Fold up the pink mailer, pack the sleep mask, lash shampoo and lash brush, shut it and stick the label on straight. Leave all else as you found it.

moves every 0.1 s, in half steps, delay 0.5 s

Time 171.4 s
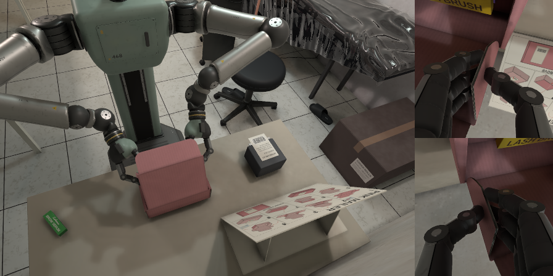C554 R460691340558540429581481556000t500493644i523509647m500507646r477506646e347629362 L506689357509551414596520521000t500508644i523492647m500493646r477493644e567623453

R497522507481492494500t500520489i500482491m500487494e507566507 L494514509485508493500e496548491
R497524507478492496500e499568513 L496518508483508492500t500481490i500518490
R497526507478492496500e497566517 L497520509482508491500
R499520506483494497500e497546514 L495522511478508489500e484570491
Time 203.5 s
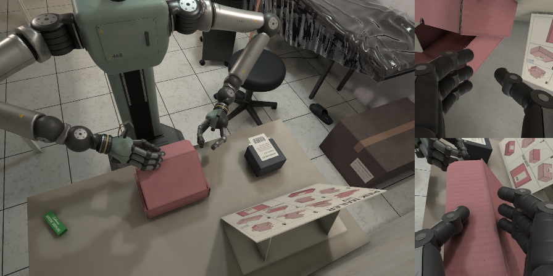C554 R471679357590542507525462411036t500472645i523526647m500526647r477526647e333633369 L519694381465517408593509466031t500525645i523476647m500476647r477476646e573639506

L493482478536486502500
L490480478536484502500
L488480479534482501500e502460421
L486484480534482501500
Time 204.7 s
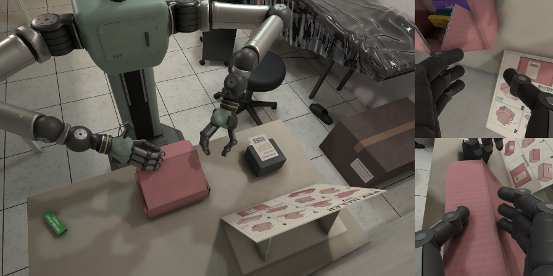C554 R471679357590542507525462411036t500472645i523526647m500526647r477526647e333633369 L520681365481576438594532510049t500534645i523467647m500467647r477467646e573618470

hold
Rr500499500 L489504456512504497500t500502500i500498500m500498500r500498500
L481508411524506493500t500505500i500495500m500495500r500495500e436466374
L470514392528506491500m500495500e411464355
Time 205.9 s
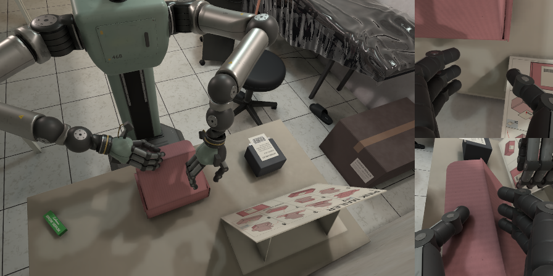C554 R471679357590542507525462411036t500472645i523526647m500526647r477526646e333633369 L509684334490595471596517521059t500539645i523462647m500463647r477463646e539608421

Rr500499499 L495582496
L496564512
L495532525
L494506526
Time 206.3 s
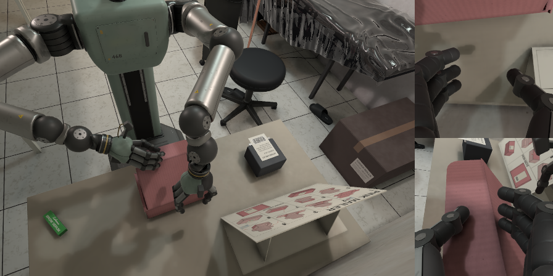C554 R471679357590542507525462411036t500472645i523526647m500526647r477526647e333633369 L500691320494598481598509518059t500539645i523462647m500462647r477463646e514613407

L494498516
L497498507
hold
hold
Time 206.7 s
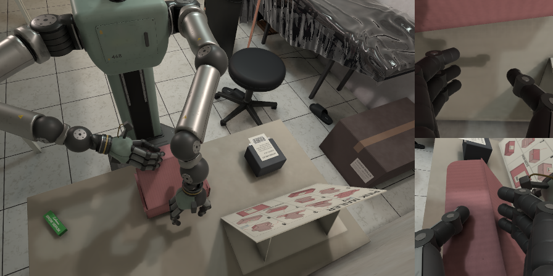C554 R471679357590542507525462411036t500472645i523526647m500526647r477526647e333633369 L499707320495598481598508517059t500539645i523462647m500462647r477463646e514620406

hold
hold
L503496505
hold
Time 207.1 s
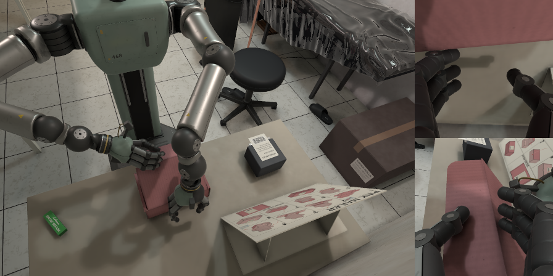C554 R471679357590542507525462411036t500472645i523526647m500526647r477526647e333633370 L498707321495598481598508517059t500539645i523462647m500462647r477463646e517620407

hold
L501498504
hold
hold
R502506503490496500500
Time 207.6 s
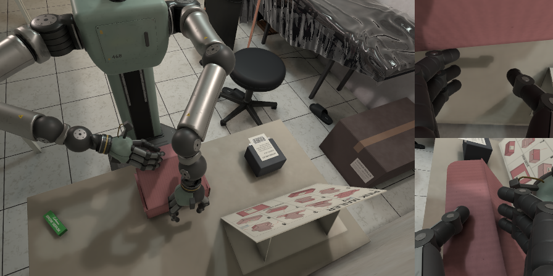C554 R471679357590542507525462411036t500472645i523526647m500526647r477526647e333633369 L498707321495598481598508517059t500539645i523462647m500462647r477463646e517619407

R505516507477488499500
R506522508469484497500t500501500
R505520507467486498500
R505518507467486498500r500500499
R505516507469486497500r500500499
R507514503469486497500r500501500e508498494
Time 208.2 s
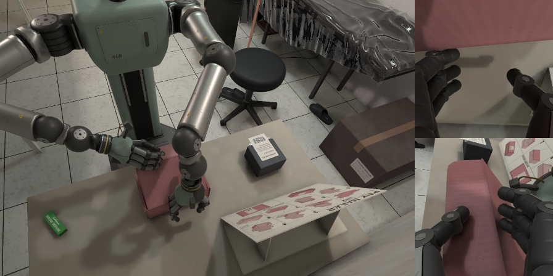C554 R471680357590542507527457414036t500472645i523526647m500526647r477526646e333634369 L498707321495598481598508517059t500539645i523462647m500462647r477463646e517619407

R508512497469486497500t500499500
R511510485474488498500r500500501
R513512477484492499500
R511508480492496498500
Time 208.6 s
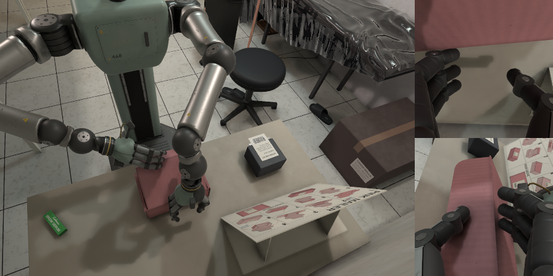C554 R472684359590542507535437430035t500473645i523526647m500526647r477526646e334635369 L498707321495598481598508517059t500539645i523462647m500462647r477463646e517619407

hold
R502500496498502501500
hold
Li500499500
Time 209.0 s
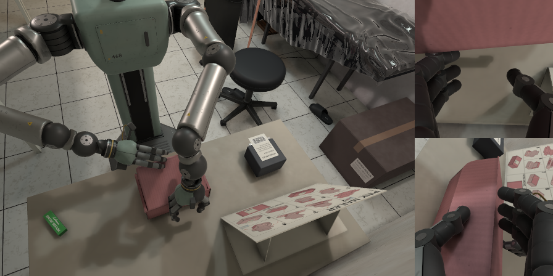C554 R474687357590542508540425448035t500473645i523526647m500526647r477526646e337635367 L498707321495598481598508517059t500539645i523462647m500462647r477463646e517619407

Ri500499500m500499500r500499500
R501512497t500502500m500498500
R502528496t500506499i500497499m500496499r500497499
R499540503t500513496i500493498m500493498r500493498
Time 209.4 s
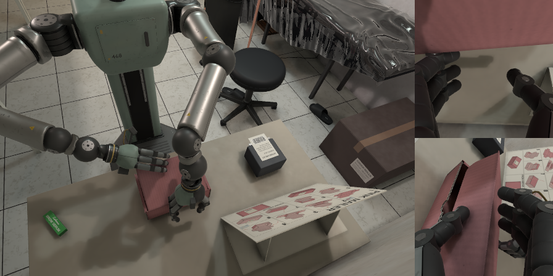C554 R474688355590542508540423450035t500473645i523526647m500526647r477526647e338635366 L498707321495598481598508518059t500539645i523462647m500462647r477463646e517619407

R495544511t500519493i500489497m500490497r500489497 L501500504
R495532511t500516495i500492498r500490498
Ri500494499m500492498r500487497 Li500498500
Rt500510497i500498500r500489498
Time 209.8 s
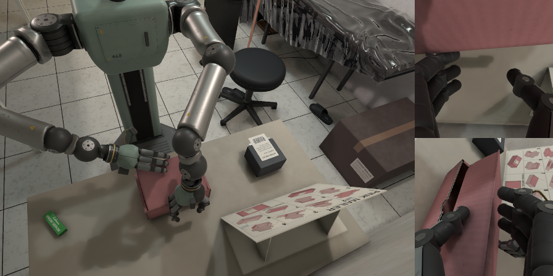C554 R474691355590542508540423450032t500475644i523525646m500524647r477525646e338637366 L498707321495598481598508518059t500539645i523462647m500462647r477463646e517619407

Rt500507498i500500501m500494499r500490498
Rt500503499i500502501m500496499r500492499 L501498504
Rt500502500m500497500r500493499 L505476497
Rt500501500i500503501m500498500r500494499 L509450489500500500500t500499500i500500499m500501500r500501500
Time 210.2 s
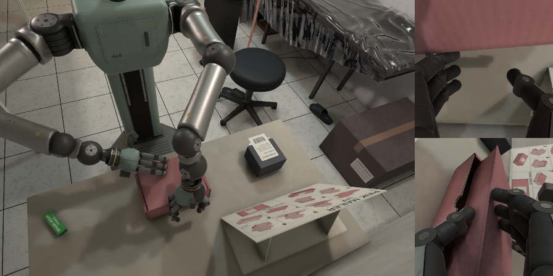C554 R474696356590542507540423451021t500481643i523516644m500520646r477525646e338640367 L498707321495598481598508518059t500539645i523462647m500462647r477463646e517619407

Rt500501500i500503501m500499500 L510436508504494499500t500495500i500505500m500505500r500504500
Rt500501500r500494499 L505436543512488499500t500492500i500509500m500508500r500508500
Rt500501500m500500499 L503444571515482497500t500489500i500511500m500511500r500510500e520452518
Ri500502501r500493499 L501456587518480498500t500489500i500511500m500507500r500511500e523440526
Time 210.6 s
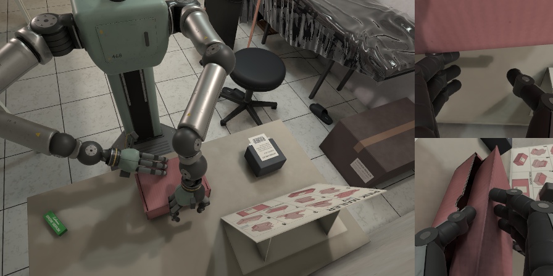C554 R474697356590542507540423451022t500480644i523516645m500520646r477525647e338640367 L498705321495598481598508517059t500539645i523461647m500462647r477463646e516619407

Ri500502500r500492498e505496497 L500468592518480498500t500494499i500502500m500503499r500502500e523440530
Rt500501499i500501500m500499500 L500474595518480498500t500499500i500500501m500501500r500500501e520444530
L495498574513486498500t500498500i500502500m500504500r500502500
Rt500502499r500494498 L491524547t500496500m500502500
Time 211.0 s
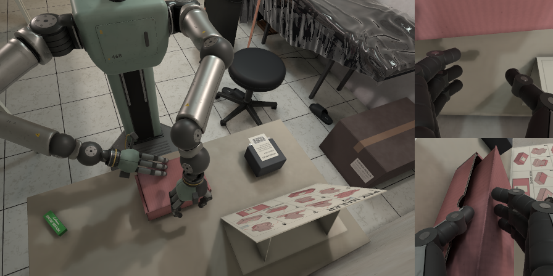C554 R474697356590542507540423450025t500478644i523519646m500520646r477526647e338640367 L499692328498599488596506526046t500533645i523469646m500469647r477469646e518610409

Rt500502500r500498500 L493536525t500488497i500507499m500506499r500507499
R503496498t500501500m500501500r500501500 L496530515t500499500i500502500m500502500r500502500
R503494498t500500501i500501500 L498516508t500498501i500504500m500504500r500504500
R503492501t500499500i500502500m500502500r500501500 L499504506t500496499i500503499r500503499
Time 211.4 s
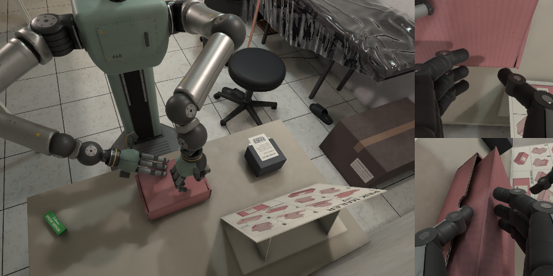C554 R474697356590542507540423450026t500477644i523520646m500520646r477525647e338639366 L499687345500600498592500538037t500527645i523472647m500473647r477473647e524598416

R495488511m500502500 Lt500487495i500507498m500507498r500507498
R483484524499498498500t500499499i500503500m500503500r500503500 Lt500483494i500509498m500509498r500509498
R459472521t500497500i500505500m500503500 L502502503t500489496i500506499m500506498r500506499
R438456506m500504500r500501500 L501502504t500509504i500497502m500497501r500497502
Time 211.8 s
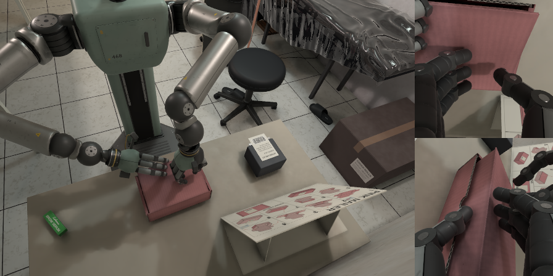C554 R474697356590543507540423450027t500476645i523520646m500520646r477526647e339639366 L498693350500600500592500539027t500522644i523477646m500477646r477477646e526601416

R423446490t500497500r500499499 L501502504i500494503r500494502
R412446478 L501504504i500493504m500495502
R406454470e435478557 L499512506i500492503
R404466466e445482557 L497520507
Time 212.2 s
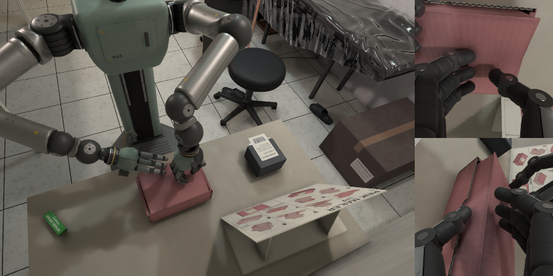C554 R471694358590542508540423450030t500475645i523523646m500523646r477528647e333638369 L497694350500600500592500539008t500510640i523484644m500485645r477485645e527602416

R402476463 L496526512i500493502
R405484463 L494524516
R437492475 L494520519
R477496491 L495516521
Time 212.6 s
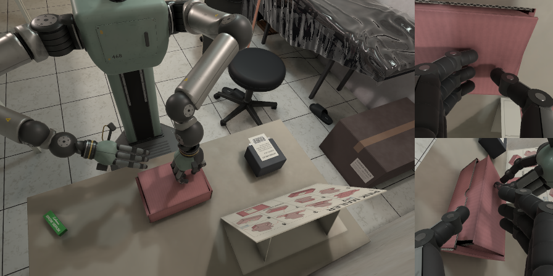C554 R453683355590542508540423451037t500472645i523526646m500526646r477527646e318633382 L497694350500600500592500539021t500520644i523483646m500481646r477481646e527602416

L494512523
L493508525i500499500
L494506519
hold
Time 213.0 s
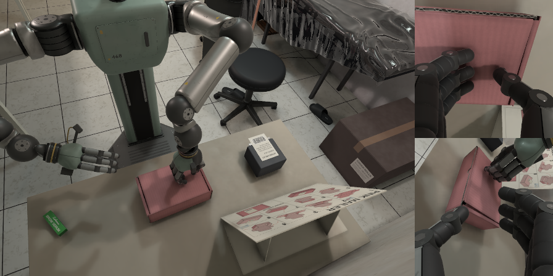C554 R432679347591542508540423450037t500471645i523526646m500526646r477527646e308632393 L496699352500600500592500539023t500521645i523478647m500480647r477480646e529605416

Li500499500
L501504504i500500501r500499501
Lt500501500i500501500
hold
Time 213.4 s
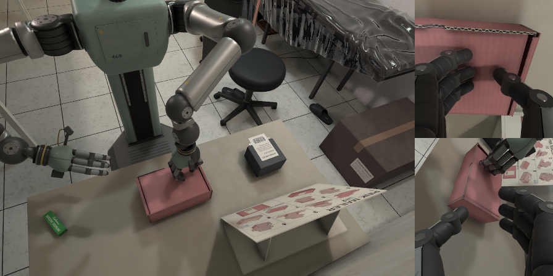C554 R431679346590542508540423451037t500471645i523526646m500526646r477527646e308632393 L495701356500600499592500540023t500521645i523478647m500480647r477481646e531605417

Lr500498501
Li500501500
R502498503
Li500502500r500497501
hold
Lm500499500
L501492504i500502499
L501460504r500496501
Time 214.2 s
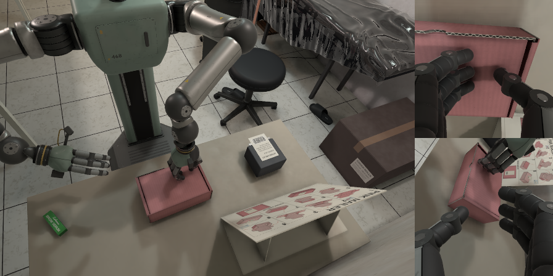C554 R431679346590542508540423451037t500471645i523526646m500526646r477527646e308632393 L494701357500600499592500539024t500522645i523479647m500480646r477481646e531605417

R504498499496496501500t500499500i500502500m500502500 L511444509498498504500r500499501e515470521
R514500495484488499500 L538464527489494515500i500499500r500501500e573486557
R525504490475480495500 L561496543481492525500e619516588
R531504486472476495500 L573506550477490530500e628534609
R530504484472476495500 L570508549479488529500
R525506483472476495500 L566506547479488529500
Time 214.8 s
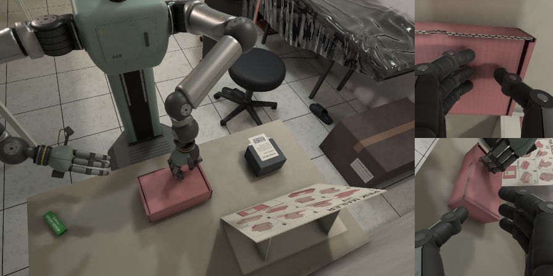C554 R431679346590542508540423451037t500471645i523526646m500526646r477527646e309632392 L494696357500600499592500539025t500522645i523481646m500480647r477478647e533601420

R521506485472476495500 L563506546478490527500
R524504486471476493500 L567508549476490529500
R529504485471476493500 L568510550478490527500
R529504485474476494500 L570508549478490527500
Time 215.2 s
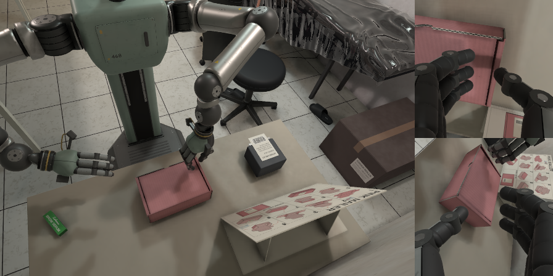C554 R436679343590541515544414472040t500471645i523528646m500528646r477527646e315631384 L507694365483597484587523544025t500522645i523480646m500479647r477479647e559607443

R528504484474476494500 L570508549479488529500
R528504484473476492500 L571510551479488529500
R528504484473478492500 L570510549478490527500
R528506484473476492500e549484466 L569510547478490527500
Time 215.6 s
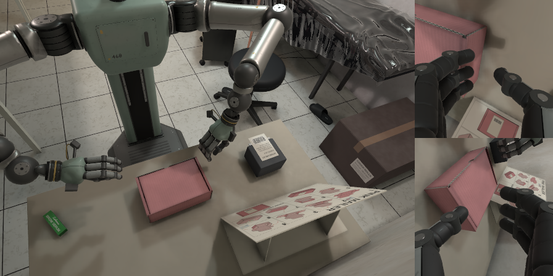C554 R442681339588541524542409503040t500471645i523528646m500528646r477527646e323631377 L523696376463586464574550544025t500522645i523480646m500479647r477479647e573620473

R528506484474476491500 L568510546479488529500
R528504481474476491500 L569510547479488529500
R526506482474476491500 L566508547478488527500
R528504484473476489500 L568508546478488527500
